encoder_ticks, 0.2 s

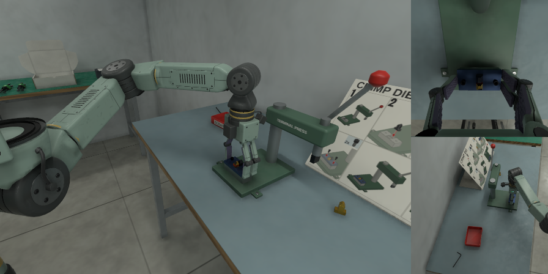R joints -30 108 83 103 71 92 -57, 664 -201 54, 0 0 -100, -32 -95 0, 86. Torso joints 537. Base. Camera 211 -467 416, 67 58 -47, 65 -76 -1
1709,3281,2991,3224,2851,3096,1404,86,537,0,0,2048

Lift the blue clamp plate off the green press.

1709,3281,2991,3224,2851,3096,1404,75,537,0,0,2048
